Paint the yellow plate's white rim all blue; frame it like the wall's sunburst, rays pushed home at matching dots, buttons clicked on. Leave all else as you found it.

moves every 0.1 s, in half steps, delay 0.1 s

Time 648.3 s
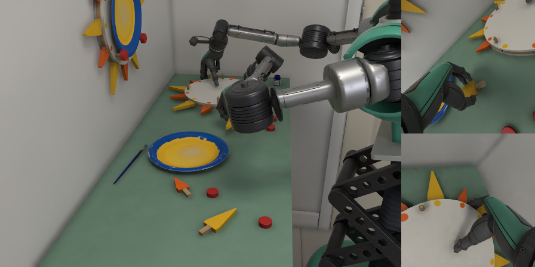C527 R505641636508598482460519589096t515488623i524606624m506606625r490540566l478539560e595596603 L524638550501600500596499472033t514477624i524429626m506430625r489457556l478458551e524590457

L500498545500458500500
L501498542500458500500e515504580
L501500542500460500500e518500578
L501500544498460501500e522496576
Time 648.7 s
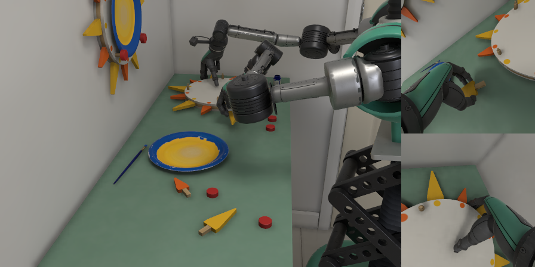C527 R505641636508598482460520589096t515488623i524606624m506606625r490540566l478539560e595596603 L524638559502600500600498501033t514477624i524429626m506430625r489457556l478458551e526592473

L501502544500460500500e524484575
L500508540500462500500e522474567
L498514537501468502500e522476558
L497524530500482500500e520492546
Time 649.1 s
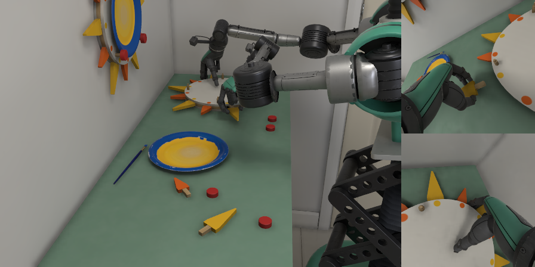C527 R505641636508598482459520589096t515488623i524606624m506606625r490540566l478539560e595595603 L524639567502600500596498527033t514477624i524429626m506430625r489457556l478458551e531589488

L497530526500494500500
L496522515
L501510506
hold
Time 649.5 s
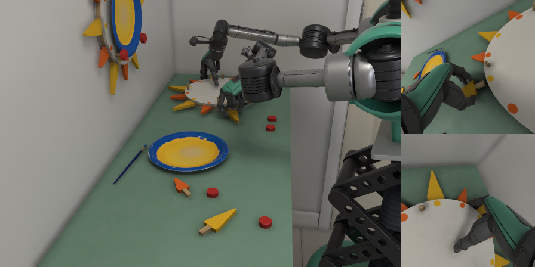C527 R505641636508598482460520589096t515488623i524606624m506606625r490540566l478539560e595596603 L523644572501600500595499532033t514477624i524429626m506430625r489457556l478458551e534589495

hold
hold
L496498506499506503500t501488498i499506498m500507498
L494498514500512504500t501487497
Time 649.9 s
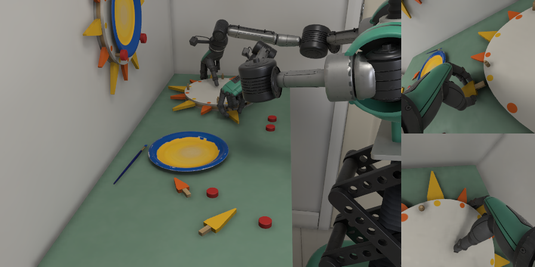C527 R505641636508598482460520589096t515488623i524606624m506606625r490540566l478539560e595596603 L523644572501600500595499532033t514477624i524429626m506430625r489457556l478458551e534589495

L494498514t501486497i499508498m500508498
L496498511
L498498510
L500498509
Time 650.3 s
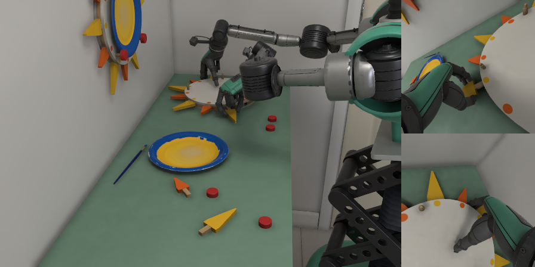C527 R505641636508598482460520589096t515488623i524606624m506606625r490540566l478539560e595596603 L522644574499600500596501527032t514477624i524430625m506431626r489457556l478458551e535588496

hold
hold
L500500504
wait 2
R502500495 L500500504t504476493i499512497m500512495r500500501l501500501
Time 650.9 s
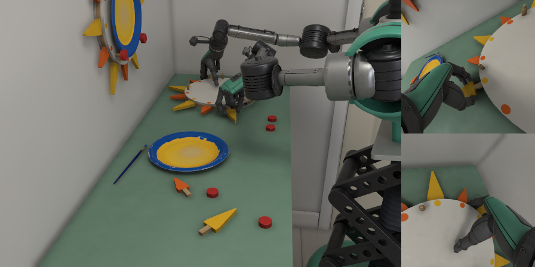C527 R505641636508598482459520589096t515488623i524606624m506606625r490540566l478539560e595596603 L522644575499600500596501527032t513477624i524430625m506431626r489457556l478458551e535588497

R502500490 L499500507t506464487i498518495m500518493
R503500488 L499500512t507462485i498519494m500519492
R503500488i499499501 L500500518t507462485i498519494m499520492r500500499
R501502488i499496502m500497501 L499500521l500500499
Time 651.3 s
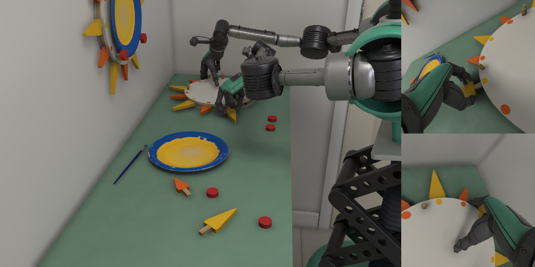C527 R505641635508598482460519590096t515488623i524609623m506609625r490540566l478539560e595596604 L522644575499600500596501528031t513476624i524431625m506431625r490457557l478458552e536588498

Rm501494502 L500502522t509462485
Ri500490504m501491502
Ri500488505m501489502 L503500514
Ri500486505m501488502
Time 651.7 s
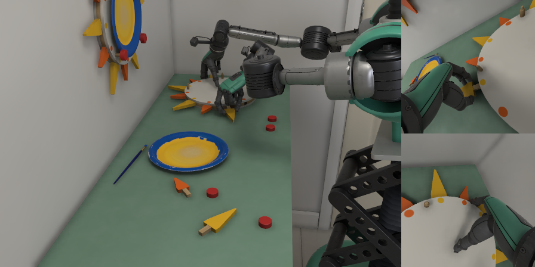C527 R506641635508598483460519590096t515488623i524613621m506614624r490540566l478539560e596597604 L521644578499600500596501528030t509476623i524431625m504430626r490457556l478458551e537588500

Ri499486505m501487502 Lt513462485i497519494m501521491
Ri499485505m501486502 L504500507
R501500488i499484505m501485502 L503500510
R501500484i499483506m501485503 L503500516
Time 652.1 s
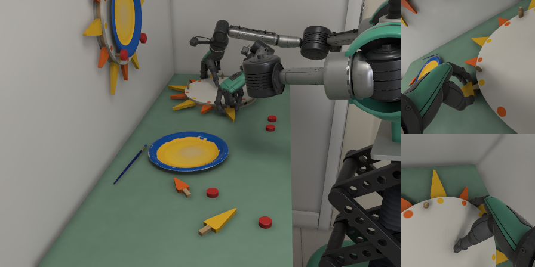C527 R505641635507598483460519590096t515488623i524611622m506612624r490540566l478539560e596597604 L521644578499600500596501528030t510476624i524431625m505430626r490457556l478458551e537588500

Ri499483506m501484503 L504500522
Ri499482506m501483503 L503500525
Ri499480506m501482502 L502500526t513462484
Ri499480506m501482502 L501500524
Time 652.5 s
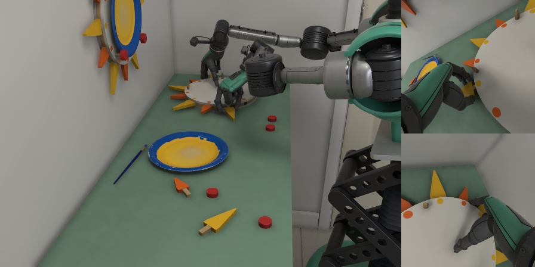C527 R505641635507598483460518590096t515488623i524611622m506611625r490540566l478539560e596597604 L521644581499600499596501528030t511476624i524431625m505431626r490457556l478458551e539588503

Ri499479506m501481502 L502500521
Ri498479506m501481502
Ri498478506m501480502 Lt508462485i498520494
Ri498477506
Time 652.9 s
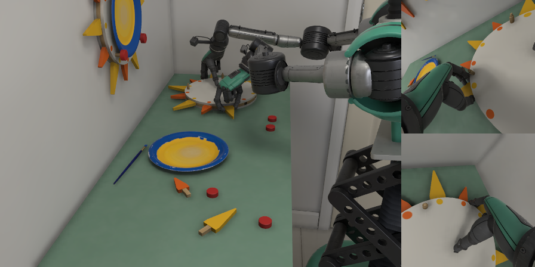C527 R505641635507598483460518590096t515488623i525609623m506610625r490540566l478539560e596597604 L521644583499600499596501528030t511476624i523431625m505431625r490457556l478458551e541588505

Ri498477506m501480501
Ri498477506m501480501
Ri498477506m501480501
Rm501480501
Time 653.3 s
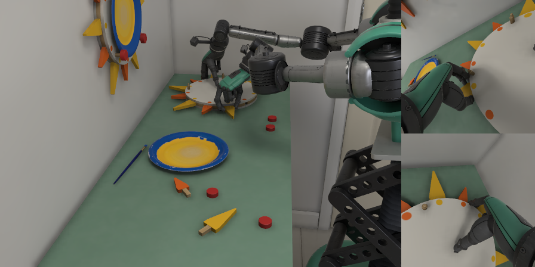C527 R506641635507598483461518590096t515488623i524607624m506607625r490540566l478539560e596597604 L521644583499600499596501528030t509476623i523431625m505430625r490457556l478458551e541588505

Ri498478505
hold
hold
hold
hold
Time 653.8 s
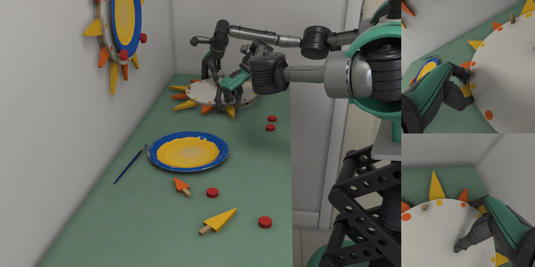C527 R506641635507598483461518590096t515488623i523606624m506606625r490540566l478539560e596597604 L521644583499600499596501528030t508476623i523431625m505430625r490457556l478458551e541588505

hold
Ri499479505
hold
Rm502482501
hold
R498504479
Rm502484500
Ri500481504
hold
Rm502485501
hold
Rm501486501
Ri500483504m501487501
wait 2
Rm501488501
Ri500484504
hold
Rm501489501
Lt510464487i499519494m500520492
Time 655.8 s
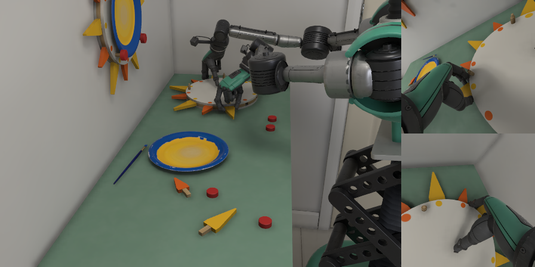C527 R506641635507598484461518590096t515488623i524605625m507605625r490540566l478539560e596597604 L521644583499600499596501528030t508476623i523431625m505430626r490457556l478458551e541588505

R496504487i499484503 L500500509t505482496i499509498m500510497
R495502498497496499500 L497500504500502500500t500501500i500499500m500501500
R494498505498498501500 L498500501m500499500
R494492510i500488503m500492501 Lt501501500i501498500m500498500
R495470507i500494501m500497500 L501492497t501500500i501497500m500497500
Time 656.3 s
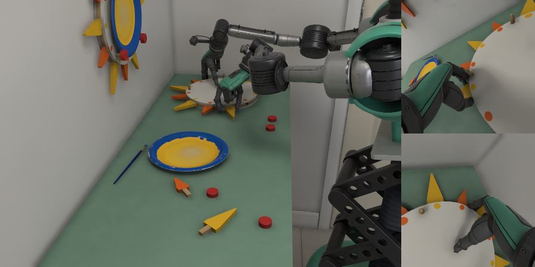C527 R505640637507598483461518590094t515488623i523596627m507598626r490540566l478539560e595596604 L521644583499600499596501528034t507479624i522431625m505429626r490457556l478458551e541588505

R497440504500498500500i501499500m499501500 L501482493t501502500i501496500m500497500
R503434505500490500500i501504498m499506499 L502468490t504509500i501490500m501492500r500501502l500501501
R511452513500478500500i501513497m499509499e516482523 L502458490t505505500i501492500m501494499r500502506l501502505
R515478517499468498500i500515496m500508499 L497450475t506502500i501497500m501499499r500501505l500502504e475474477
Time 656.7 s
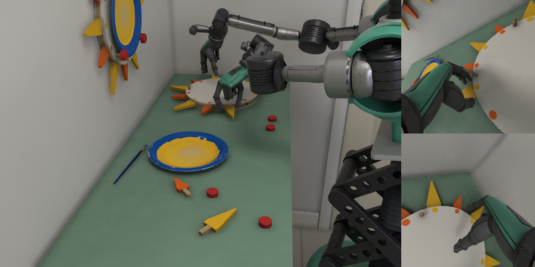C527 R505630638508598483457518588092t515488623i524591628m506599626r490540566l478539560e594592604 L521640581499600499596501528045t509484624i523423625m505423626r490458557l478459551e539587504

R516492519499462498500i500513497 L488448452t504498500i500503500r500501503l501502504e462472454
R516500514497462499500m500502500 L476460425t503498501r500502503l501502503e450468429
R516500514497462499500m500501500 L469478406501498497500t501498501i500502500r500502504l501501503e448472412
R514502511499470498500 L465496392e451468399
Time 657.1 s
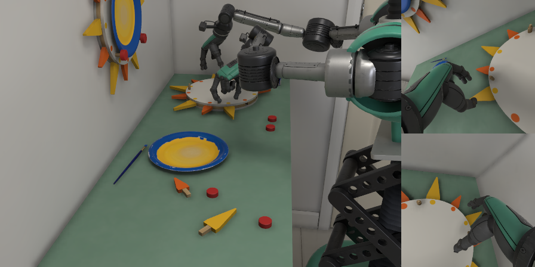C527 R508629642512598485436519574096t515488623i524605624m506606625r490540566l478539560e599591609 L518631571499600500596501528044t514483624i523424625m506424625r490460562l479462556e533582495

R510502511500478500500 L465500388e459470393
R504502505500488500500 L465500388r500499501l500500501e469478391
R504500503500494500500 L465502388r500499501e478492391
L465502388500498500500r500499501l500499501e486496389
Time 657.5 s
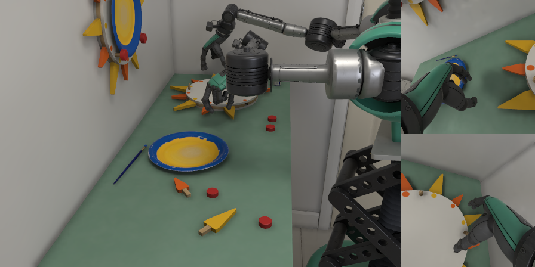C527 R510629644515598487426520565096t516488623i524606624m506606625r490540566l478539560e601592611 L511631549500600500596500528043t515482625i524424625m506424625r490460565l479462558e524576474

L463502389e495496389
L464500391e504494389
R500498500 L466500390499498498500e513494391
L466502390e521496392
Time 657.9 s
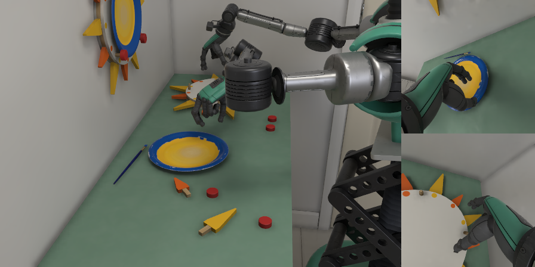C527 R510629644515598487426520564096t516488623i524606624m506606625r490540566l478539560e601592611 L503632527500600501596500529043t515482625i524424625m506424625r490460566l478461559e523575451

L466500390e529496392
L466502390e537498399
L464500391e546500399
L466502390500498500500e554506405
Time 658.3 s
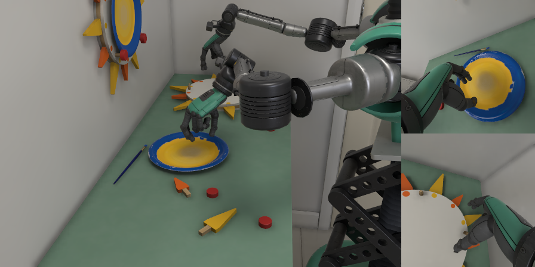C527 R510629644515598487426520564096t516488623i524606624m506606625r490540566l478539560e601592611 L496632505501600500595499530043t515482625i524424625m506424625r490460566l478461559e528574429

L466500390
L466500390
L465500392
L469500406499498498500
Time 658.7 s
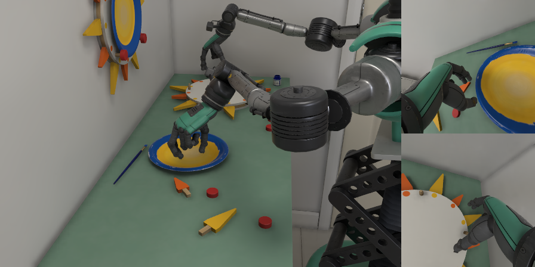C527 R510629644515598487426520564096t516488623i524606624m506606625r490540566l478539560e601591611 L489632483501600501595499531043t515482625i524424625m506424625r490460566l478461559e540575411

L476500425
L483500448
L490500465
L496498482
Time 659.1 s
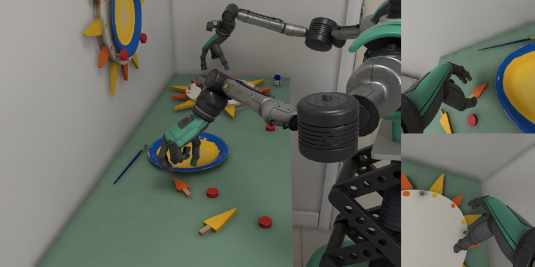C527 R510629644515598487426520564096t516488623i524606624m506606625r490540566l478539560e601592611 L485632469502600501595498531043t515482625i524424625m506424625r490460566l478461559e549575401

hold
L500500500
L500500500
hold
L500506500
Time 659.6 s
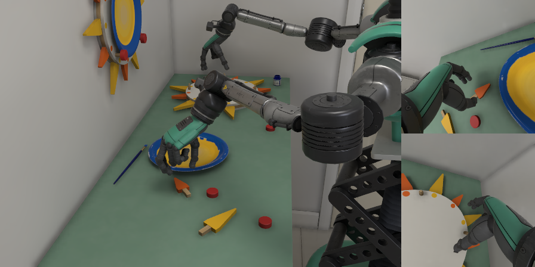C527 R510629644515598487426520564096t516488623i524606624m506606625r490540566l478539560e601592611 L484632467502600501595498531043t515482625i524424625m506424625r490460566l478461559e551575400

L501528502500502500500
L504552503500504500500
L504556503
L503548501501502502500
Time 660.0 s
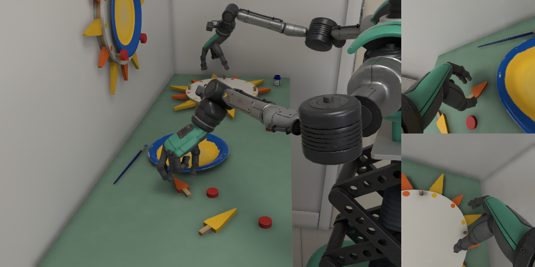C527 R510629644515598487426520564096t516488623i524606624m506606625r490540566l478539560e601592611 L485639468502600500595498530043t515482625i524424625m506424625r490460566l478461559e550575401

L501536502
L503528501
L502516499
hold
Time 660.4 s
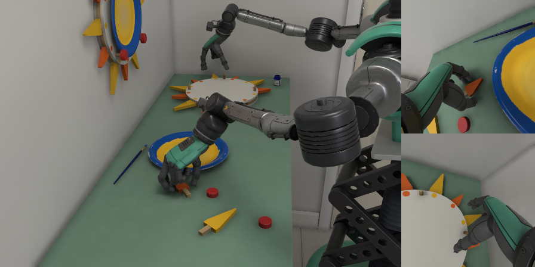C527 R510629644515598487426520564096t516488623i524606624m506606625r490540566l478539560e601592611 L485646468501600501596499529043t515482625i524424625m506424625r490460566l478461559e549577401

hold
Lt500496499i500503500m500503500
Lt500491499i500508500m500508500
Lt500488500i500511500m500511500
L502502499499500498500t500490500i500512500m500511500
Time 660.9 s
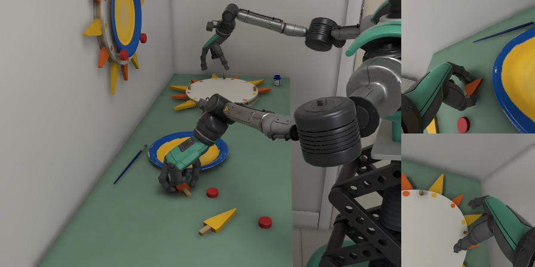C527 R510629644515598487426520564096t516488623i524606624m506606625r490540566l478539560e601592611 L485646468501600501596499529034t515477624i524427625m506429625r490460566l478461559e550577401

Lt500499500i500503500m500501500
Lt501498499m500501499r500500499
Lt501493498i499500499m500502498r500500497l501500497
Lt501490497i499501499m500504498
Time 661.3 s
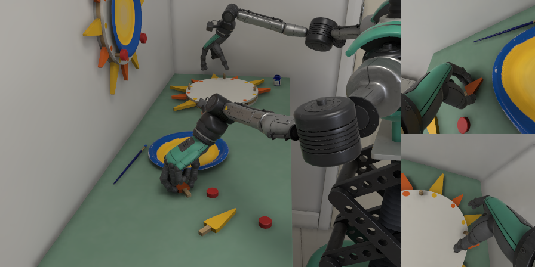C527 R510629644515598487426520564096t516488623i524606624m506606625r490540566l478539560e601592611 L485646468501600501596499529027t515474624i524432625m506432625r490460565l478461559e549577401

Li499502499r500500497
Lt500490498i499505499m500506499r500500497l501499498
Lt500491498l501499498
Lm500507498r500500497l500500498
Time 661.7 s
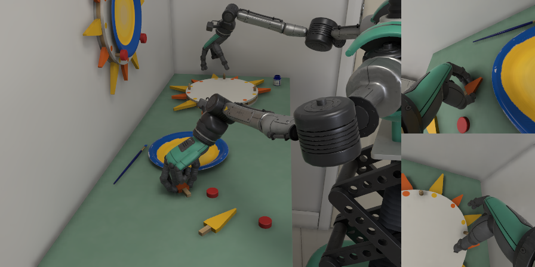C527 R510629644515598487426520564096t516488623i524606624m506606625r490540566l478539560e601592611 L485646468501600501596499529025t515472624i524432625m506432625r490460562l479460556e549577401

R502504499 L502498499500502500500r500500497l500500498
R504520494 L502478499500508500500
R505538491500498500500 L502458504500516500500r500499497l500499498
R505550493 L508456516500528500500
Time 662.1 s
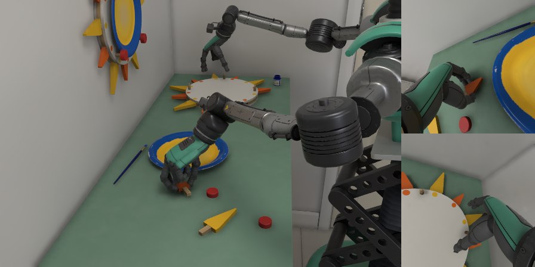C527 R510632643515598487426520564096t516488623i524606624m506606625r490540566l478539560e602593611 L485644468501600501597499526025t515472624i523433625m506433625r490460559l479460553e550576401

R505550496 L518470531500536500500
R504538494 L525484546500542500500i500504499r500499499l500499499
R504520489 L527492556500542500500
L531498558500542500500
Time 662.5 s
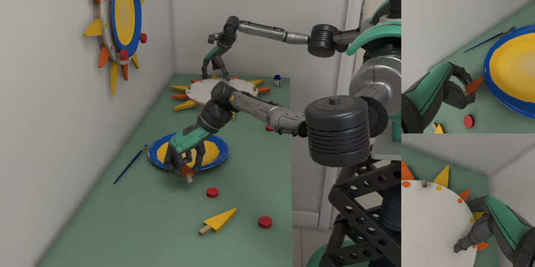C527 R511640642515598487425520564096t516488623i524606624m506606625r490540566l478539560e604597611 L489638475501600500600499501025t515472624i524433625m506433625r490459557l478459552e553575399

L533500558500542500500t500491498r499499499
L533500558500542500500
R500500500 L531500558502542499500
L531498558502542499500
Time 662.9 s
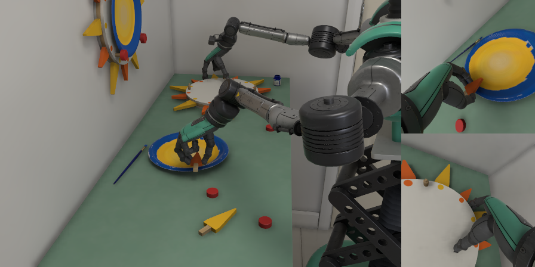C527 R511641641515598487426520564096t516488623i524606624m506606625r490540566l478539560e604598611 L495638486501600499596499472025t515473624i524433625m506433625r490458556l478458551e551576400

L530498557500542500500
L530498557500542500500e479496517
L531498558500542500500
L530498557500540500500
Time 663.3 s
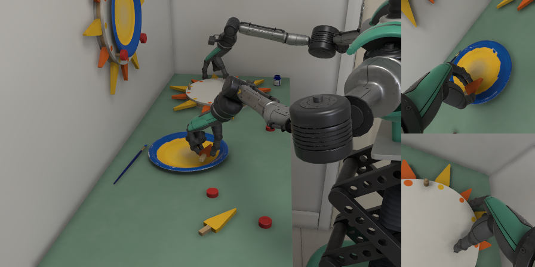C527 R511641641515598487425520564096t516488623i524606624m506606625r490540566l478539560e604598611 L501638498501600499584499445025t515473624i524433625m506433625r489458556l478458551e547576403

L533500558502540499500
L530498557502542499500
L530498557502542499500
L531498558500542500500
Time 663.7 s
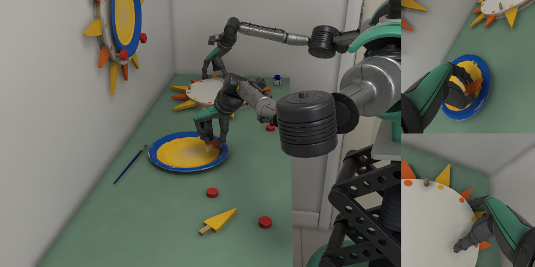C527 R511641641515598487425520564096t516488623i524606624m506606625r490540566l478539560e604598611 L507638509501600499564499423025t515473624i524433625m506433625r489458556l478458551e543576408

L531500558500542500500
L531498558500542500500e469496537
L530498557500542500500
L530496557502542499500
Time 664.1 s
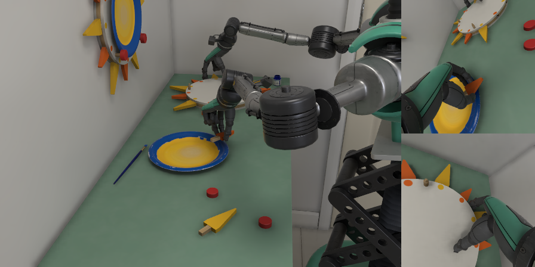C527 R511641641515598487425520564096t516488623i524606624m506606625r490540566l478539560e604598611 L513638521500600498540498408025t515473624i524433625m506433625r489458556l478458551e537577415

L531498558502540499500
L533498558502540499500
L533500558500542500500
L530500557500542500500
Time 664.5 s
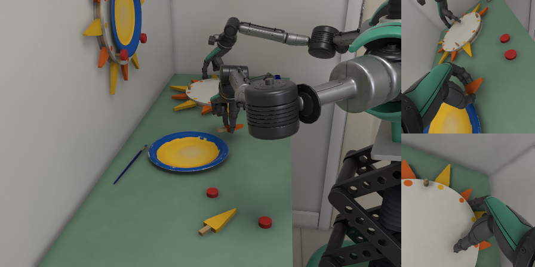C527 R511641641515598487426520564096t516488623i524606624m506606625r490540566l478539560e604598611 L520638533500600499512499401025t515473624i524433625m506433625r489458556l478458551e531577424

L530498557500542500500t500490498i500503500r500499500e476502561
L530498557500542500500e478500560
L531498558501542502500
L533500558502542499500
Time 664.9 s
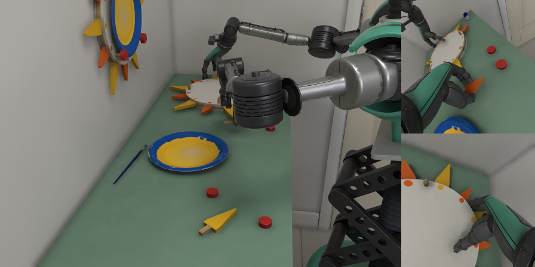C527 R511641641515598487425520564096t516488623i524606624m506606625r490540566l478539560e604598611 L526638544500600498482498402025t515473624i524433625m506433625r490457556l478458551e526577437

L531498558502542499500
L530498557500540500500
L532498556500540500500
L532498556500542500500
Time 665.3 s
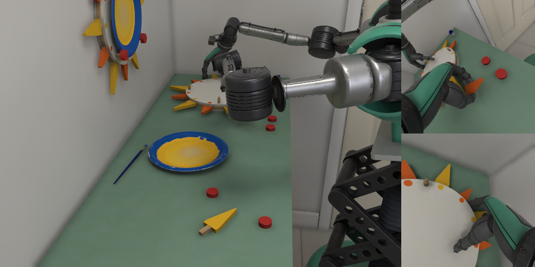C527 R511641641515598487426520564096t516488623i524606624m506606625r490540566l478539560e604598611 L532638556500600498455498411025t515473624i524433625m506433625r490457556l478458551e523580451

L530500557503542501500e502510581
L531500558503542501500
L530498557501540502500
L530498557500542500500
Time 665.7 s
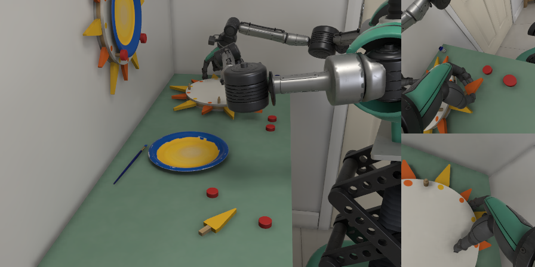C527 R511641641515598487426520564096t516488623i524606624m506606625r490540566l478539560e604598611 L538638567499600499431499428025t515473624i524433625m506433625r490457556l478458551e523583467

L527500556500540500500
L524508553500536500500
L518516545501530502500
L506526535501518502500
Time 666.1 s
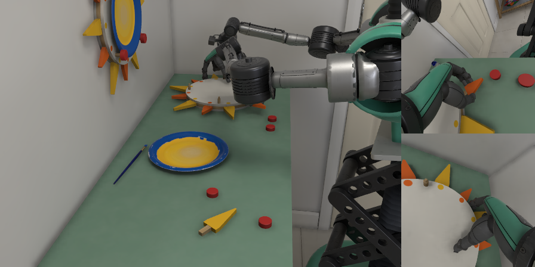C527 R511641641515598487426520564096t516488623i524606624m506606625r490540566l478539560e604598611 L543638578499600499414499449025t515473624i524433625m506433625r490457556l478458551e528585484

L496530524
L495522512500500500500
L497508504
L500500500
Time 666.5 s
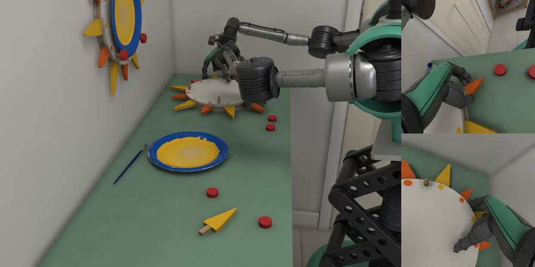C527 R511641641515598487425520564096t516488623i524606624m506606625r490540566l478539560e604598611 L543643583499600499412499453025t515473624i524433625m506433625r490457556l478458551e532588493

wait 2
L500500500499500498500t501488497i499504499m499508498
L503504501498498496500
L503504501498498496500t501486496i499506498m500509497e502496508
L501502502i499506499m500509497
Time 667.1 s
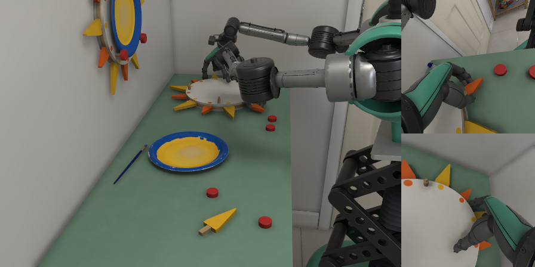C527 R511641641515598487425520564096t516488623i524606624m506606625r490540566l478539560e604598611 L543644583500600499412499453025t515472624i524433625m506433625r490457556l478458551e532588493

L497498504
L497500504i499505499
L495500504
L495500507
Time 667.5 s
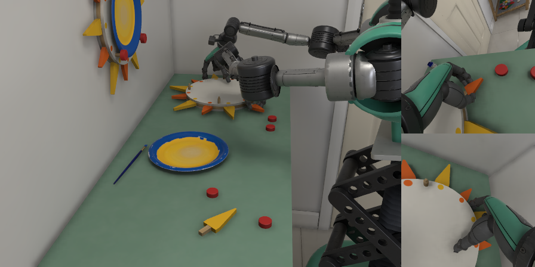C527 R511641641515598487425520564096t516488623i524606624m506606625r490540566l478539560e604598611 L543644583501600499412500452024t515472624i524433626m506433625r490457556l478458551e533587494

hold
hold
L497500504t497487497
hold
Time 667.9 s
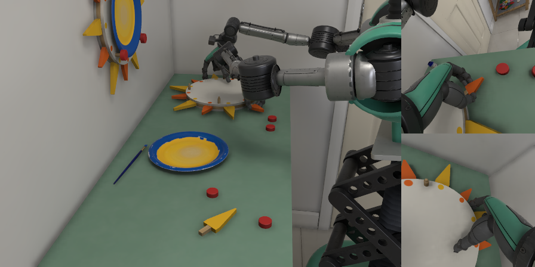C527 R511641641515598487425520564096t516488623i524606624m506606625r490540566l478539560e604598611 L543644584501600498412500453024t517472624i524433626m506433625r490457556l478458551e534587495

L498498501500500500500
hold
Lt498480494i499508498m500511496
Lt500466486i498515495m499518492r500500501l501500501
